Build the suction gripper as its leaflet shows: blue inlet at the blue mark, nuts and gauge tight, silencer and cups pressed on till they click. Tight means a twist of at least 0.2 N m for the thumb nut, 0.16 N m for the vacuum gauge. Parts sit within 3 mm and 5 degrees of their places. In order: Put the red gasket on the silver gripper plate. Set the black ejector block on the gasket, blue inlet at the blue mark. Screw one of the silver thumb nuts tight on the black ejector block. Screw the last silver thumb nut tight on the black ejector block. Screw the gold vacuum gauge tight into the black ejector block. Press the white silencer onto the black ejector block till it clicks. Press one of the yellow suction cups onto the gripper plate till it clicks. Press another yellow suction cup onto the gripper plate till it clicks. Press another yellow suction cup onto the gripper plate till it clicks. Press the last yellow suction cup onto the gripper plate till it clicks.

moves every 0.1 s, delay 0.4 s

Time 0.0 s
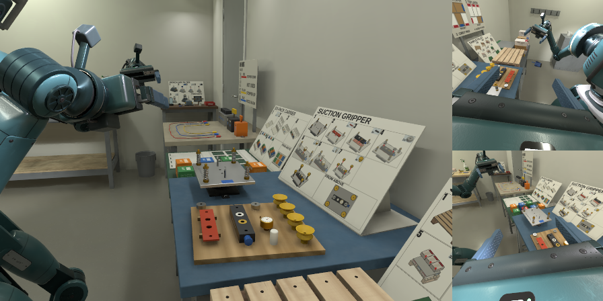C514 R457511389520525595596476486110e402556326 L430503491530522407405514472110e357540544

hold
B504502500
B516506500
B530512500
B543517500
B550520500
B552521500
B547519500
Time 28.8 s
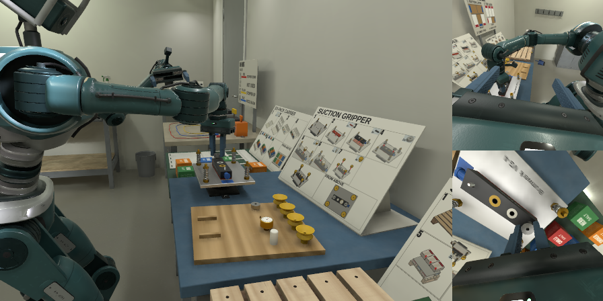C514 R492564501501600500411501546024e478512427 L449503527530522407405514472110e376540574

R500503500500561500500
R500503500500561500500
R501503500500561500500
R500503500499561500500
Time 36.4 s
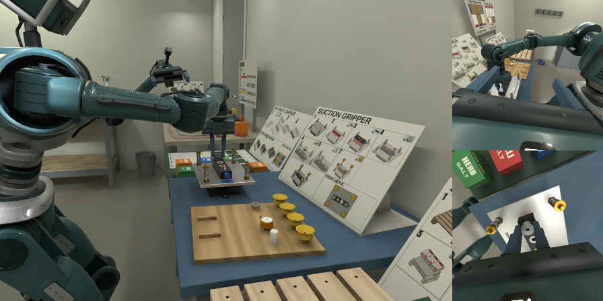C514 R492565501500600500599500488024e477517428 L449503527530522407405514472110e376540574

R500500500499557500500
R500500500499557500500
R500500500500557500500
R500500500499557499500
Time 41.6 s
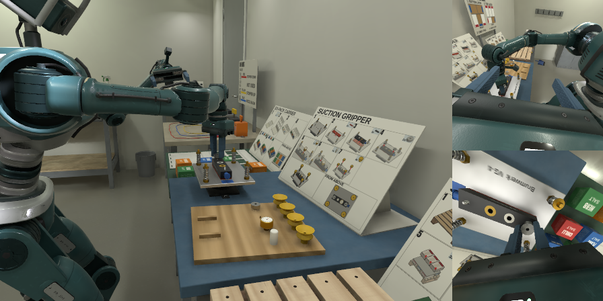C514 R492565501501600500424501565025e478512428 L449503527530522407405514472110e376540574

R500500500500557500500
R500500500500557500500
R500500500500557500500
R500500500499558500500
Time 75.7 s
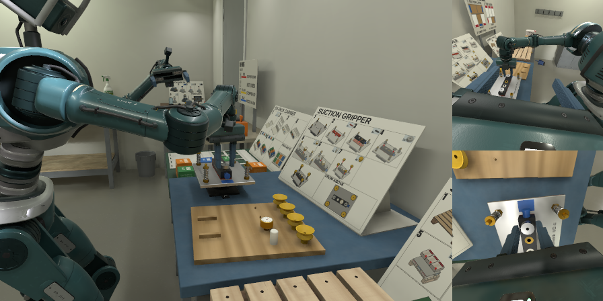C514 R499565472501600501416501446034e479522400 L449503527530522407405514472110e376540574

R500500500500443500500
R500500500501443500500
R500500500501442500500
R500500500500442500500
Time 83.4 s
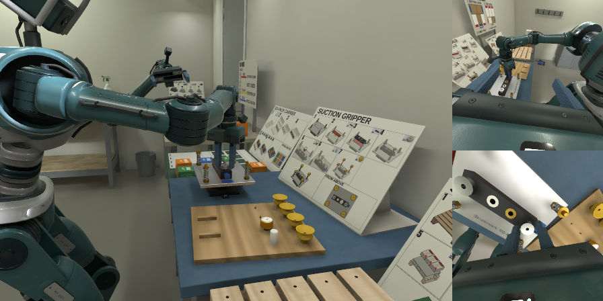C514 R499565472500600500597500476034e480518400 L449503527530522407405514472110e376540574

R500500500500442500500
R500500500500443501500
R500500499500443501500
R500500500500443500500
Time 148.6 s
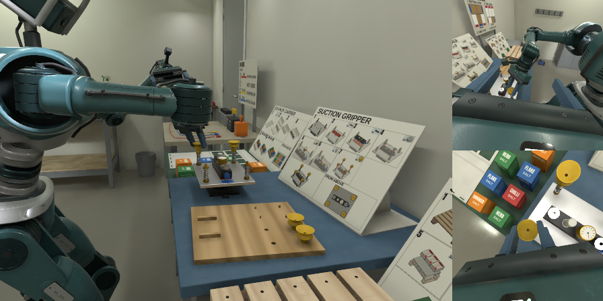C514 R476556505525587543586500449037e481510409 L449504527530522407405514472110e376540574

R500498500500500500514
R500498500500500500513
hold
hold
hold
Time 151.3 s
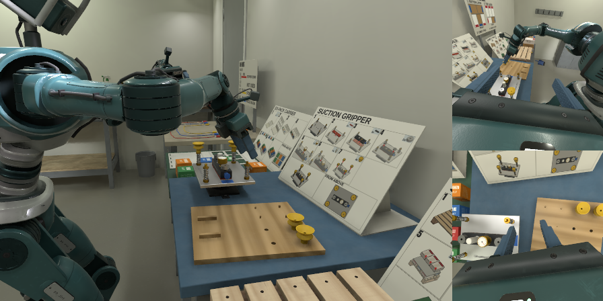C514 R520550447545587520541500409050e469507366 L449503527530522407405514472110e376540574

R529531459500512500500
R523532468499510500500
R515526480499507499500
R507517491500503499500
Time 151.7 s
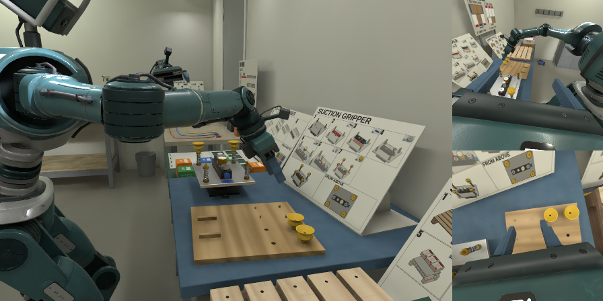C514 R536560426549587510519500402050e465508360 L449503527530522407405514472110e376540574

R502508497
hold
R500500501
hold
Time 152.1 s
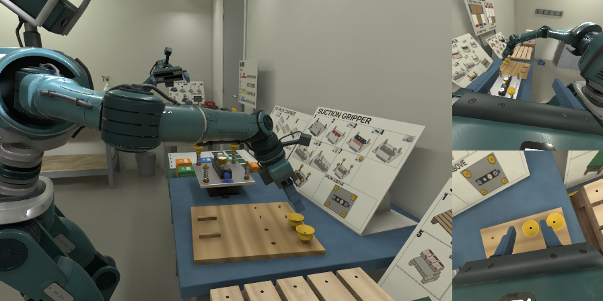C514 R544571416550587504508500400050e465511360 L450503527530522407405514472110e376540574

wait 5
R500504501
R500510500
R500516500
R500519500
R500515500
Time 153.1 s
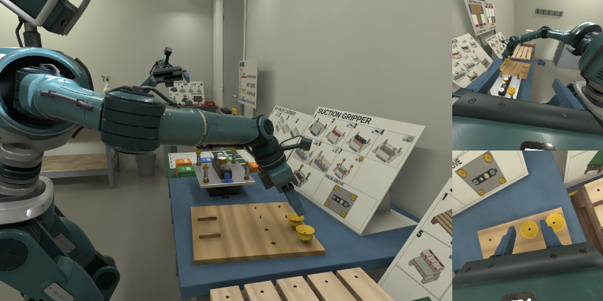C514 R544572416550586504508500400050e465512360 L449503527530522407405514472110e376540574

R500510500
R499505500
hold
hold
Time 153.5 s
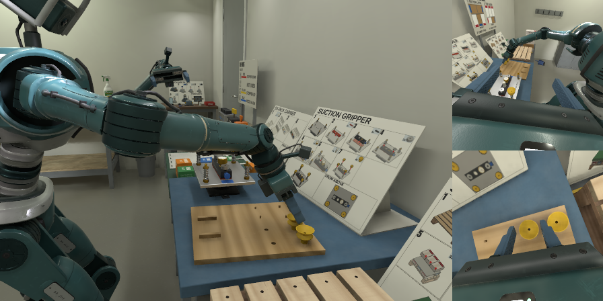C514 R544579417550587504508500400050e465514361 L449503527530522407405514472110e376540574

R500500500500500500482
hold
hold
hold
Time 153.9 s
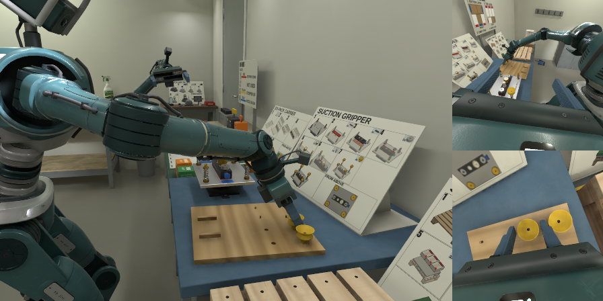C514 R544581417550586504508500400050e465514362 L449503527530522407405514472110e376540574

hold
R500500500500500500493
R500500500500500500504
hold
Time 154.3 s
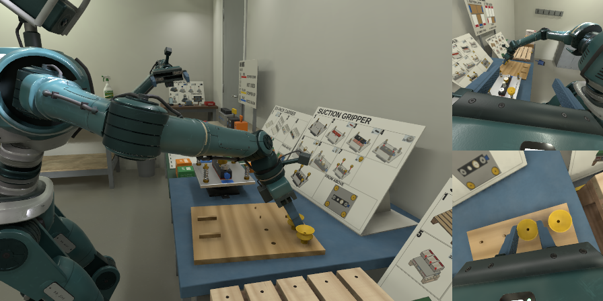C514 R544581417550586504508500400037e465514362 L449503527530522407405514472110e376540574

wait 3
R500495500
R499488501
R497477506500499500500
R493467511500497500500
R486460521500493500500
R479458531500489500500e502486501
R472462542500487501500
R468467549500484501500
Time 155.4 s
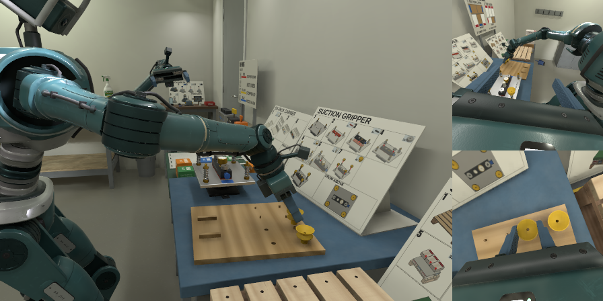C514 R543574418550586505510500400037e465512360 L449503527530522407405514472110e376540574

R465475552500483500500
R464480554500483500500
R464487553500483500500e514494520
R467492548501484501500
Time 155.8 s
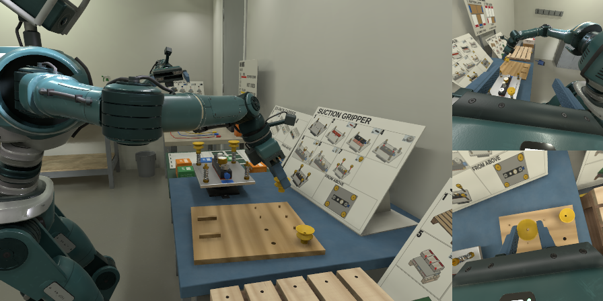C514 R532557432548587513526500403037e466507362 L449503527530522407405514472110e376540574

R475498536501488501500
R485501522500492500500
R493502510
hold
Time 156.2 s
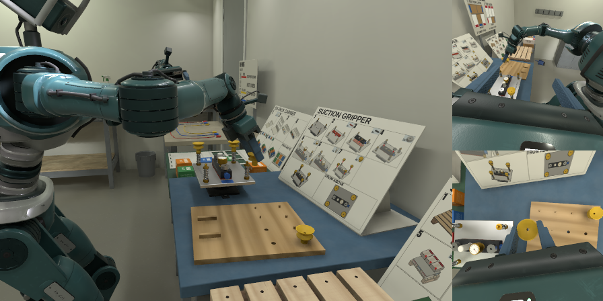C514 R517549454544586524549499413037e472506370 L449504527530522407405514472110e376540574

hold
hold
hold
hold
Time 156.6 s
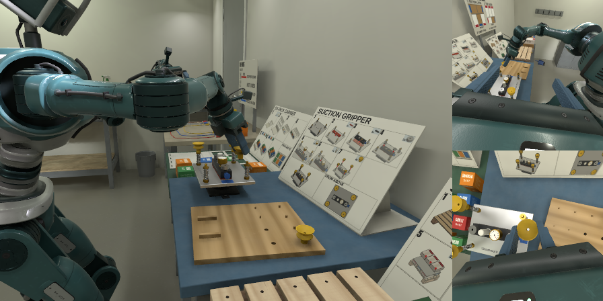C514 R511549463541586529557500418037e473506373 L449503527530522407405514472110e376540574

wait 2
R503501503
R506502506
R510502512
R512502515
R511504514500500499500
R508505511
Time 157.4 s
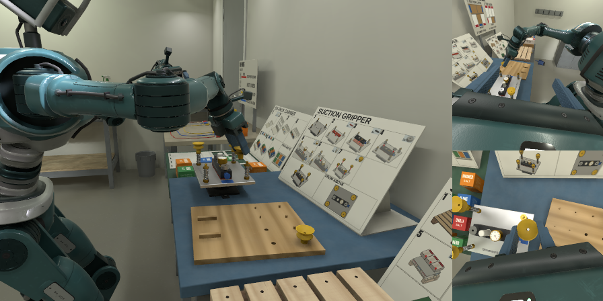C514 R512550464541586529557500418037e474506375 L449503527530522407405514472110e376540574

R505507506
R502508502
R500508500
R500508500
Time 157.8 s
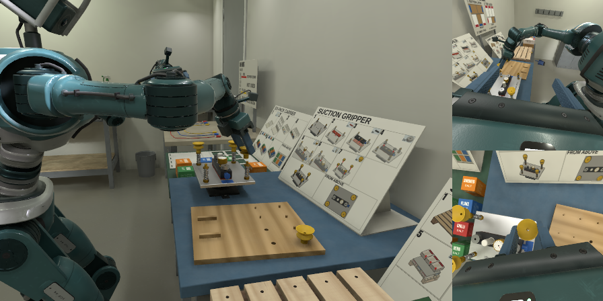C514 R516551470542586528557499418037e476507381 L449503527530522407405514472110e376540574

R500508500
R500508500
R500506500
R500506499
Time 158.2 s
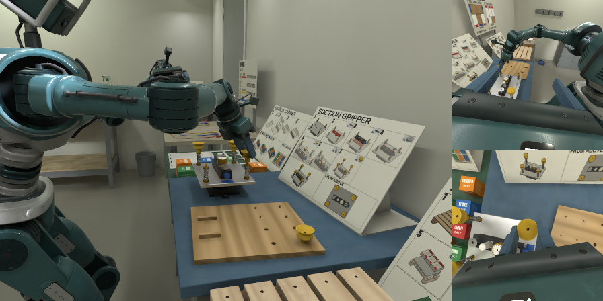C514 R517555470542586529557499418037e477508381 L449503527530522407405514472110e376540574

hold
R500505499
R500502500
R500499500
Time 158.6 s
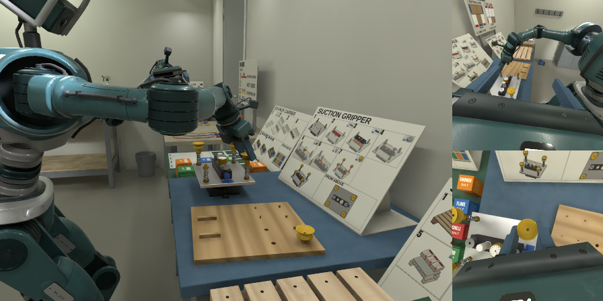C514 R517556470543586529557499418037e476509381 L449503527530522407405514472110e376540574

R500498500
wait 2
R500498500500500500515
R500498500500500500513
R500499499
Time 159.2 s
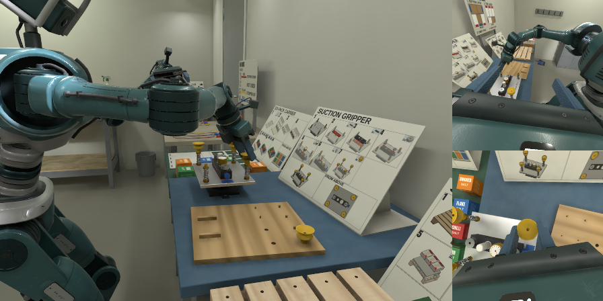C514 R517556470542586528557499418037e477509381 L450503527530522407405514472110e376540574

hold
hold
hold
R500496500
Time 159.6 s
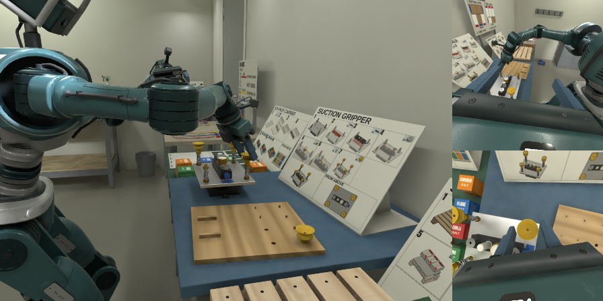C514 R517555470542586528557499418050e477509381 L449503527530522407405514472110e376540574

R500491500
R500483500
R500478499
R503475493500502500500
R508476483500504500500
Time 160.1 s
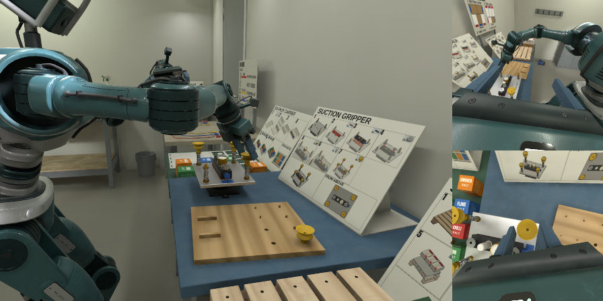C514 R517553470542586528557499418050e477508381 L449503527530522407405514472110e376540574

R514483466500508501500e491491479
R520490452500511501500e487494472
R523499443500513501500e484499469
R525505439499514501500e482502469
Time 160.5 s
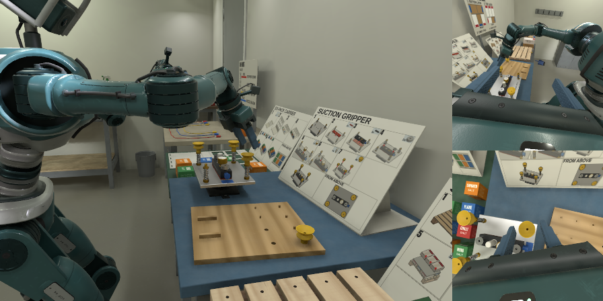C514 R518544467543586527555499417050e476505379 L449503527530522407405514472110e376540574

R525510438499514501500e482503472
R525514438500514501500e482504474
R524520440500514501500e484505479
R523526443500513501500e486505483
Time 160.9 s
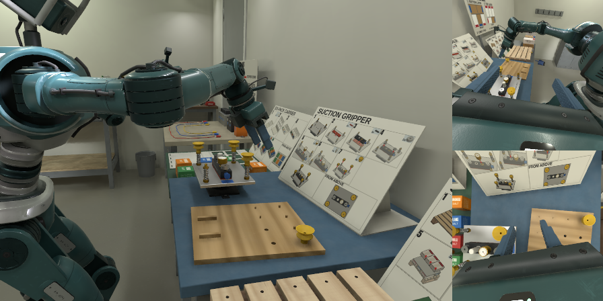C514 R528542444546587519539500408050e470504367 L449503527530522407405514472110e375540574

R521532448499512500500
R518538454499511500500
R514541465500508500500
R510540475500505500500
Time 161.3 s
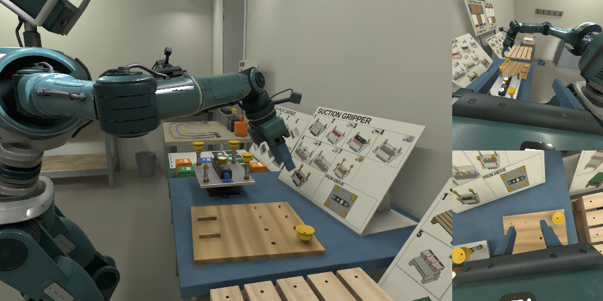C514 R539550419547588510520501402050e463506357 L449503527530522407405514472110e376540574

R505530486500503500500
R502519494
R500509499
hold
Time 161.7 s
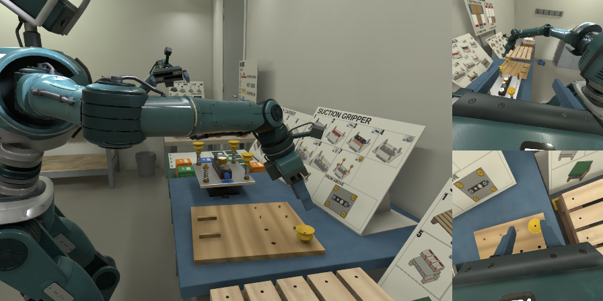C514 R546567403547588504508500400050e461509355 L449503527530522407405514472110e376540574

hold
hold
hold
hold
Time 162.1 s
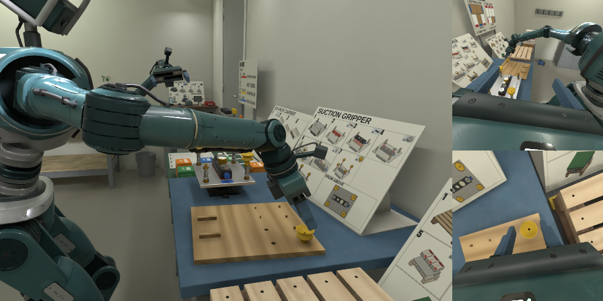C514 R546572401547588503507500400050e461511355 L449503527530522407405514472110e376540574

hold
R500499500
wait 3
R500505501
R500510501
R499516500
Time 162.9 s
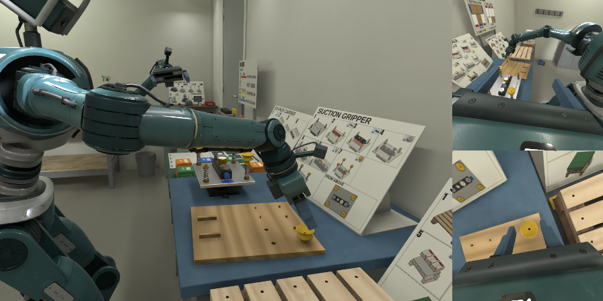C514 R546572401547588503507500400050e461510355 L449503527530522407405514472110e376540574

R499518500
R500515500
R500510500
hold
R500501500
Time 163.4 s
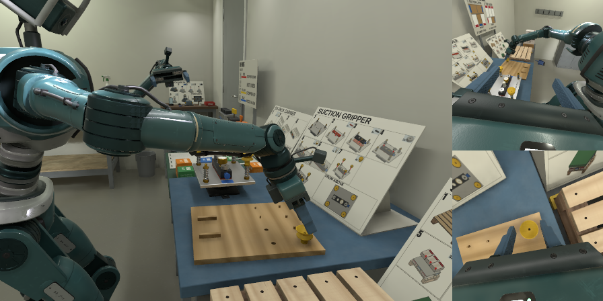C514 R546577402547588503506500400050e461512356 L449503527530522407405514472110e376540574

R500500500499501500482
hold
R500500500500500500500
hold
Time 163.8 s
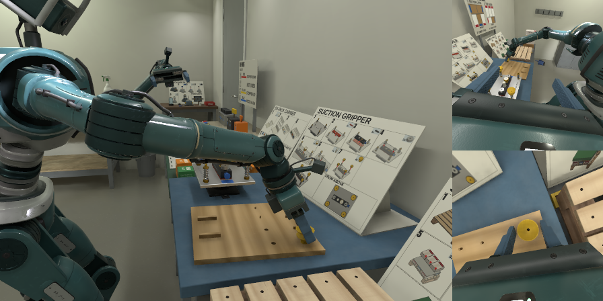C514 R546580402547588503507500400050e462513356 L449503527530522407405514472110e376540574

hold
hold
R500500500500500500493
R500500500500500500504
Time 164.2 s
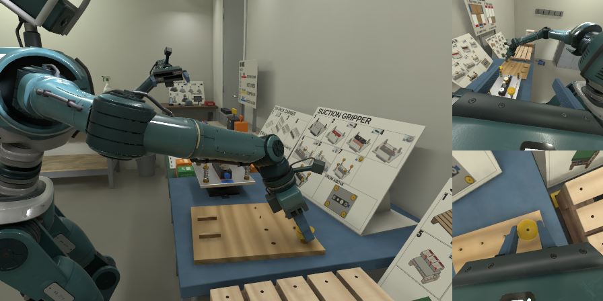C514 R546581402547588503506500400037e462513357 L449503527530522407405514472110e376540574

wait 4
R500496500
R499490501
R496481504500499499500
R490474509500497500500
R480470517500494500500
R469469526500491500500
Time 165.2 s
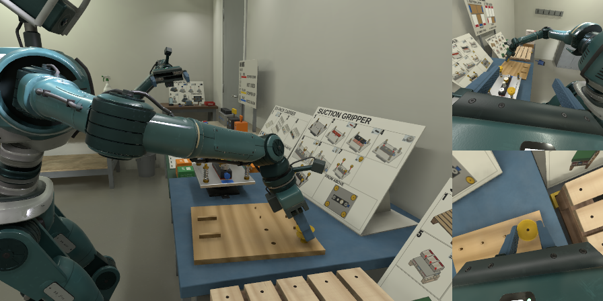C514 R546579402547588503506500400037e461512356 L449503527530522407405514472110e376540574

R461472534500489501500
R456474539500487501500
R452478541500486501500e496493495
R450480542501486501500e499494499
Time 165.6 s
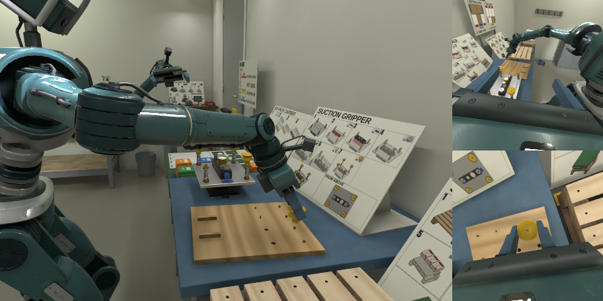C514 R537567408548588507514500401037e458509352 L449503527530522407405514472110e376540574

R450483543501486501500e504495503
R449485544500485501500
R449487544500485500500
R449488543500485500500
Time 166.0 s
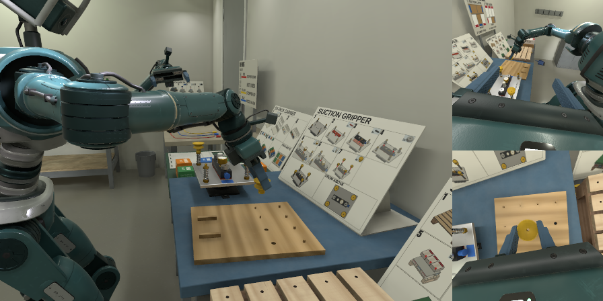C514 R517556425545588516533500406037e456507350 L449503527530522407405514472110e376540574

R452491541500486501500
R456495537500488501500
R468499528500491501500
R480501518501494501500e510497513
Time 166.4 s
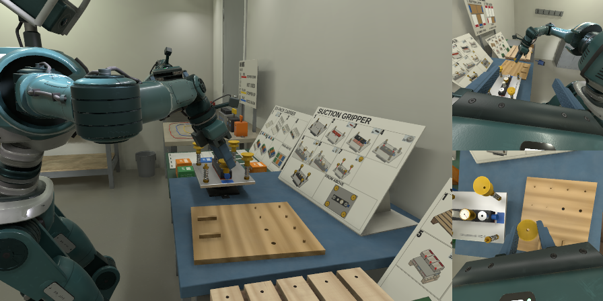C514 R495550443541588525552499415037e461506355 L449503527530522407405514472110e376540574

R491502508e504496506
R497500502500499500500e501498501
Re500501500
hold
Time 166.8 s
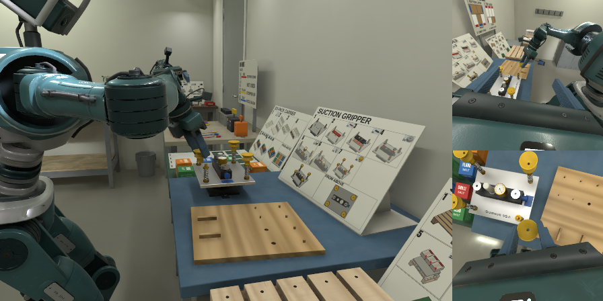C514 R481550455537588530564500423037e467506363 L449503527530522407405514472110e376540574

hold
R502501503
R505502508
R508502513
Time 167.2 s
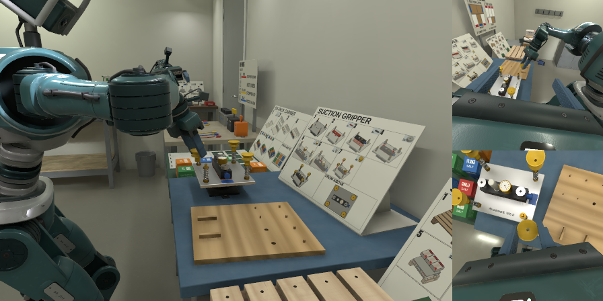C514 R480549455536588531564500423037e468505364 L449503527530522407405514472110e376540574

R511502516499500499500
R510504515
R508506512
R504506507
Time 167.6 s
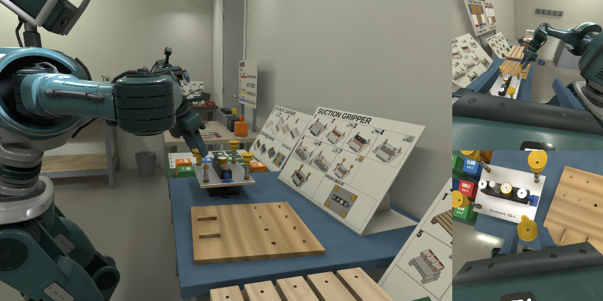C514 R482550458536588530564500423037e470506367 L449503527530522407405514472110e376540574

R502507502
R500508500
R500509500
R500508500
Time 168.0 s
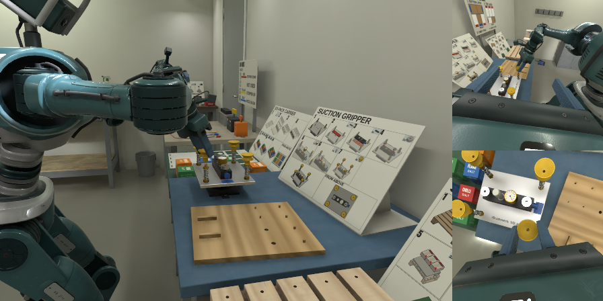C514 R486552463537588530564499423037e473507372 L449503527530522407405514472110e376540574

R500507500
R500506500
R500506500
hold
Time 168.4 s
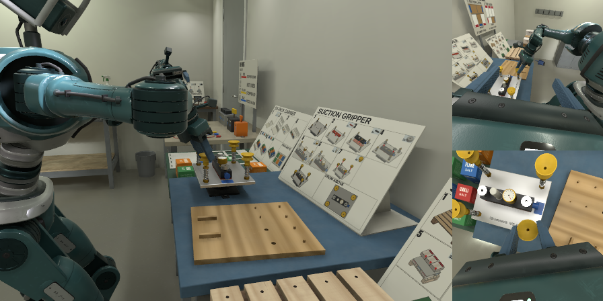C514 R486556463537588530564499423037e473508372 L449503527530522407405514472110e376540574

R500505500
R500502500
R500499500
R500498500
R500498500500500500500
hold
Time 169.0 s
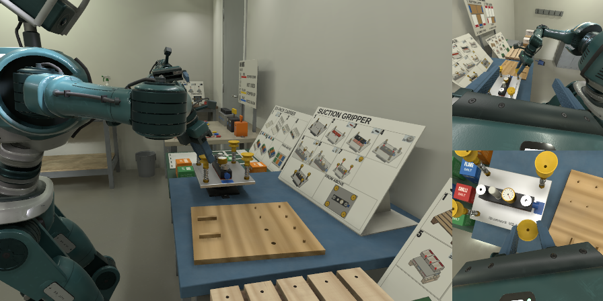C514 R486556463538588530564498423037e473509372 L449503527530522407405514472110e376540574

hold
R500498500500500500514
R500498500500500500513
hold
hold
